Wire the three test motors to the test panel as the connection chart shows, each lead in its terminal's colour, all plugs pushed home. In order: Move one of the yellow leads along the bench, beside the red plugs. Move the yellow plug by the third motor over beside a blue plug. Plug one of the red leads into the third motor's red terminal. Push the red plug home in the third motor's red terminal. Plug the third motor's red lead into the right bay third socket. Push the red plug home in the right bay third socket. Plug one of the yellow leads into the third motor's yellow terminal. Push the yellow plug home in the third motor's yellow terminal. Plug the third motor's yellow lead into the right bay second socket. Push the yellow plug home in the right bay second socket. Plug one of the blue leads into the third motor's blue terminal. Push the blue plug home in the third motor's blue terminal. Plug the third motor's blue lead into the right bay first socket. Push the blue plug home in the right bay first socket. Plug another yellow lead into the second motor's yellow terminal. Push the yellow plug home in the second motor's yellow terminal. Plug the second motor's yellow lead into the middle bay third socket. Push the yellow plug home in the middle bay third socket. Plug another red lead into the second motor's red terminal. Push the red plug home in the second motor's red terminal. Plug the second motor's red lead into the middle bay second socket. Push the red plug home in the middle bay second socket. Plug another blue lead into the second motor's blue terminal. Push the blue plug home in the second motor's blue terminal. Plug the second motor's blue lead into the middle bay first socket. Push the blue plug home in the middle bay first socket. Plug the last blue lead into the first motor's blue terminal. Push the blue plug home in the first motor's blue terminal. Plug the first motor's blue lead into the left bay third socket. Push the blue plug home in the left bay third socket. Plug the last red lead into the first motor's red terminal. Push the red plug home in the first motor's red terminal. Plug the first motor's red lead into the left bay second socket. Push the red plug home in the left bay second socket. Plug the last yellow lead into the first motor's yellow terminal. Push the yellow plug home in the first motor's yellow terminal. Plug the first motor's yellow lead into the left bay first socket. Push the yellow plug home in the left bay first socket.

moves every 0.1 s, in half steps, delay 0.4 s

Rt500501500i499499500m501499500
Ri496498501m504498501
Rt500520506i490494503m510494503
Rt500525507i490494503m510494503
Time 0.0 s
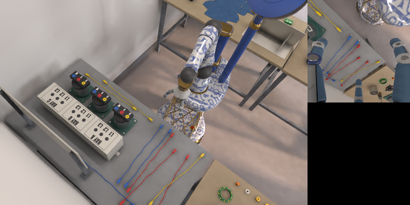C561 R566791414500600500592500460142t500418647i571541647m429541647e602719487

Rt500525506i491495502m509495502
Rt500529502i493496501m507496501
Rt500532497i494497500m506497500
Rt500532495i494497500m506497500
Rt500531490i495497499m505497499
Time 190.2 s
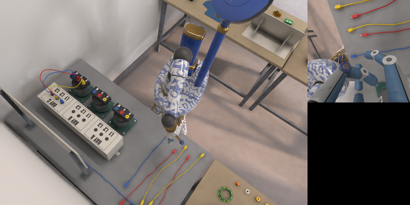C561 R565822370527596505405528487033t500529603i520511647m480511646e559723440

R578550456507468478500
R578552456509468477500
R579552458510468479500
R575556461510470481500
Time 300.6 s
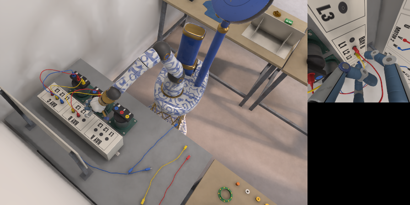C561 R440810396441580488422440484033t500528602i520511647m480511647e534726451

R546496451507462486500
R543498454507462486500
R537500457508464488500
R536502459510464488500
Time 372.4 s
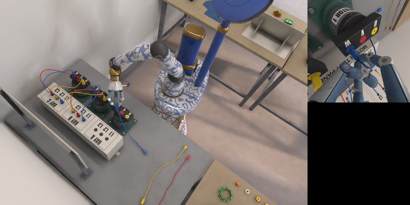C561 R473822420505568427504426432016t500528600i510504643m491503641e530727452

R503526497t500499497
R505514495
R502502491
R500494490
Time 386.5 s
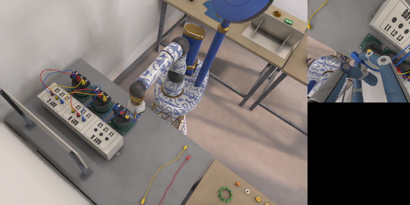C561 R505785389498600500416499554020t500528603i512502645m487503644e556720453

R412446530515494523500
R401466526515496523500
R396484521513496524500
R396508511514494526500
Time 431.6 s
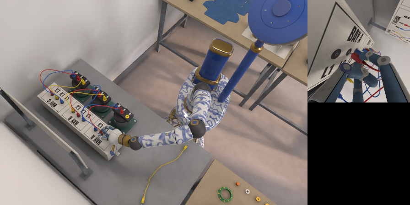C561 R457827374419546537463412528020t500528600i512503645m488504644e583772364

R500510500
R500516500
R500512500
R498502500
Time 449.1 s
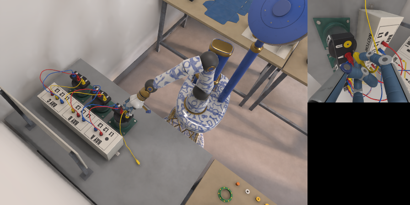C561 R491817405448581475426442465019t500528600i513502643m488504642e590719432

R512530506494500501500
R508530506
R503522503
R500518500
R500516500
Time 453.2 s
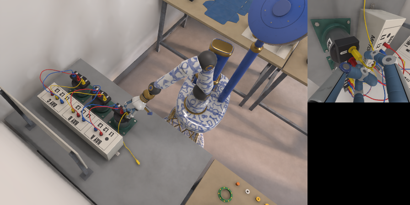C561 R493823406442577472431436467032t500528602i519511647m481511647e588719433

Ri485494491m514495491
Rt500500499
Rt500500497m513496492
hold
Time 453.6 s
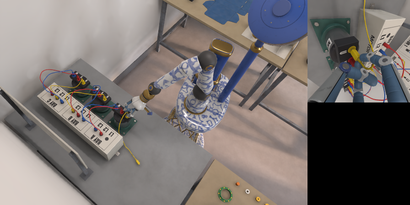C561 R493822405442577472431436467017t500528602i511504643m491504642e588719433

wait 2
R498506500
R496512499
R498520498
R500528500t500500503
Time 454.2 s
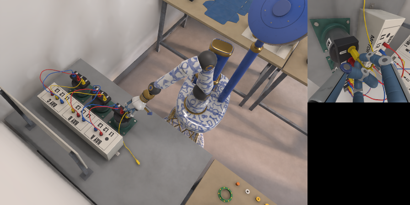C561 R493822405442577472431436467017t500528599i511504643m491503641e588719433

R500526500
R498524502t500499500
R500522500
R503522497
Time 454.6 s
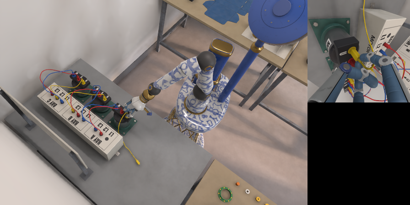C561 R492824405441576472431435467018t500528600i511506643m491506641e586720432

R499512496t500500499
R495500497
R493492497
R494488499t500501501
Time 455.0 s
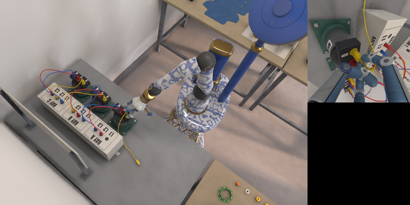C561 R493825406441575472432434468020t500527600i511509643m491509641e586720432

R498490500t500501502i485495491m513496493
Rt500501503m513499494
Rm512501494
Rt500499498
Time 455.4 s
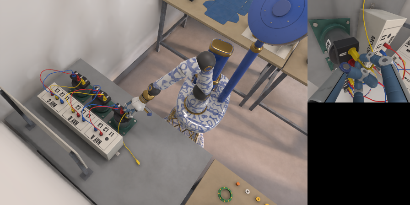C561 R492824405442576472431436467016t500528599i510504643m491503641e587720432

Ri503502498m492504502
Ri507504499m493504499
Rm493504499
Ri507504498m492504499
Rt500500501i508506503m491507505
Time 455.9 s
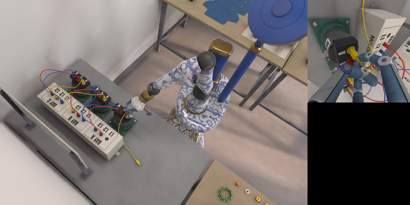C561 R492823405442577472431436467015t500528601i510503642m492501640e587720432

Ri505505505m495505505
Rt500501502i500502504m500503504
Rt500501502i499501503m500502503
hold
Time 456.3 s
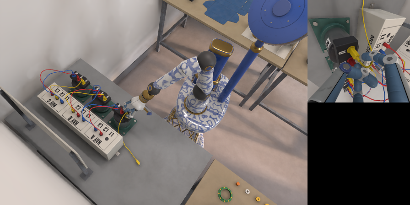C561 R492823405442577472431436467026t500527599i517507640m484506640e587720432

Rm500501502
hold
hold
R518484508
R534468515
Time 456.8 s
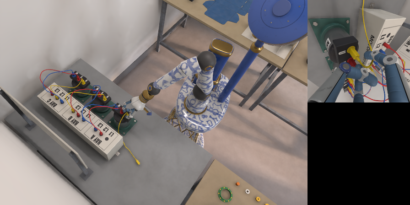C561 R492823405442577472431436467034t500529602i520511646m480512646e587720432

R536462516501500496500
R527466512502500491500
R523468509504500489500
R521468512506502490500
R522470507507502486500
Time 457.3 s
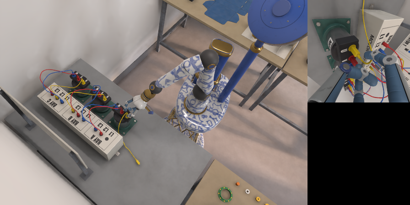C561 R495819407442577472431436467033t500529602i520511646m480512647e593719436

R522476499511506477500
R521484491515512468500
R515496482515514466500
R508506474513518466500
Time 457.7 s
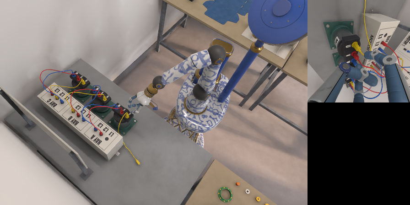C561 R502812410448581475426442465033t500529602i520511646m480512647e602718443

R506514462511522469500
R504518454508526472500
R503522450506530474500
R502522446505532476500
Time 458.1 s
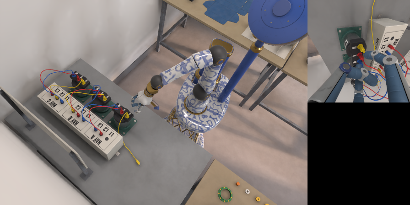C561 R506809407465593487413462467033t500529602i520511646m480512647e597718438

R502524446501532477500
R502524444500534480500
R500524445500534482500
R500524445498534482500
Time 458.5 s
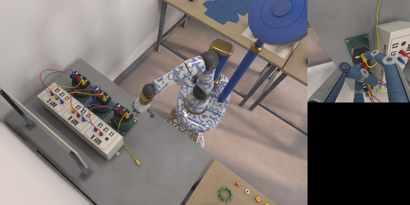C561 R508813400481598497404481482033t500529602i520511646m480512647e589720431

R500526445496534482500
R500526445494534483500
R499526443494534483500
R500524445492536483500
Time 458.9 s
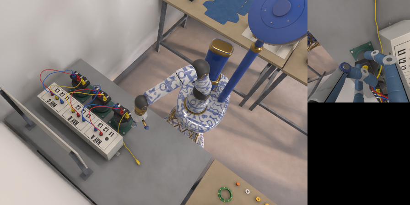C561 R509819386498600501400498509033t500529602i520511646m480512647e576726419

R500526445492536483500
R498528447490534484500
R498530447488534484500
R497532451486534483500
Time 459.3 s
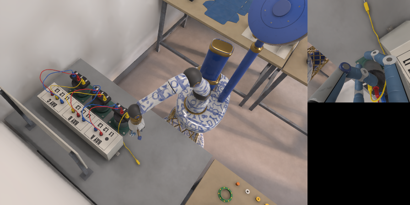C561 R509824374511599497406511534033t500529602i520511646m480512647e568732411

R496534454486532483500
R493542459484532483500
R491552467480530482500
R490564474480526484500e451536509
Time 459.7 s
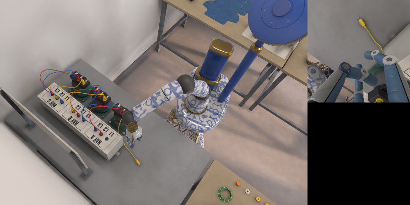C561 R509830363521597487420525555033t500529602i520511646m480512647e561738406

R493578477483518487500e452542507
R500580480486512491500e461540501
R505568487
R505548493
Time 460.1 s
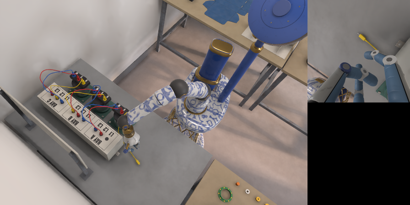C561 R508840354529591470438542567033t500529602i520511646m480512647e552746405

R503522497
R502506500
hold
hold
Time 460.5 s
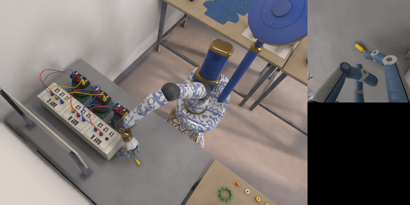C561 R508855350532587462446550568033t500529602i520511646m480512647e546753404

R506512490
R512522481
R514528479
R513528483
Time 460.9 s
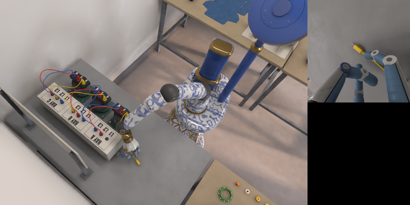C561 R508856350532587461446550568033t500529602i520511646m480512647e546753404

R510528488
R508524490
R505514495
hold
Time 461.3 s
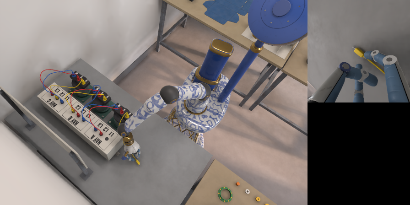C561 R510861346532587461446550568033t500529602i520511646m480512647e545756402

Ri500500501
Rm498501501
Ri493496501m504498501
Ri485492492m511494497
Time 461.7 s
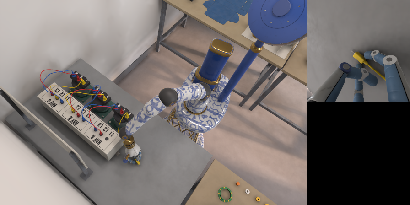C561 R512865345531587461446550568033t500529602i520511646m481511646e545757401

Ri486492492
hold
Ri494499497
Ri495501498m507499498
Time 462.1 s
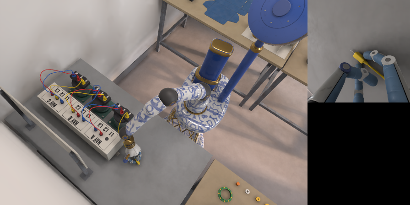C561 R512865345531587461446550568030t500529602i517509647m482510647e545757401

Ri495502498
Rt500499499
Rt500499498m506498498
hold
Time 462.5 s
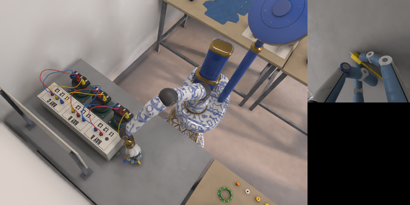C561 R512865344531587461446550568022t500529602i511504642m485507646e545757401

hold
hold
hold
Rt500501501i486493491m515493492
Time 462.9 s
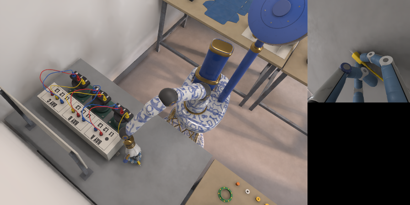C561 R512865345531587461446550568021t500528601i512505643m485507646e545757401

Rt500501502
Ri486494491
Ri486498492m514498493
Rt500499498m514500494
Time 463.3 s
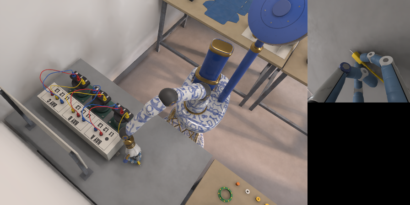C561 R512865345531587461446550568021t500528600i511505643m485506646e545757401

hold
hold
hold
hold
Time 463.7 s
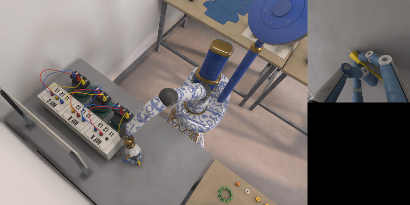C561 R512865345531587461446550568020t500528602i511501642m487502645e545757401

R497474503500500502500
R494448508503500503500
R491428516508500506500
R489418523512498510500
R487408532517496513500
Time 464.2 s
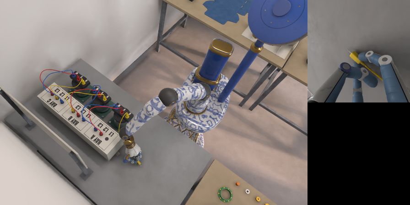C561 R512865345531587461446550568019t500528600i511501642m487502645e545756401

R484402538520494514500
R482398541520494516500
R482398541520492518500
R484398540522492518500
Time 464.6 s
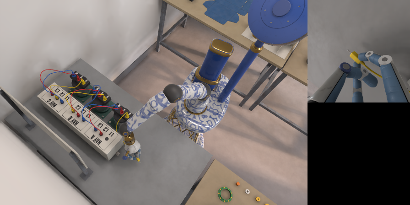C561 R509849348526591467442542570019t500527600i511501642m487502645e554746403

R484398538522494518500
R484398538520494518500
R484398540520494518500
R482398541520494518500
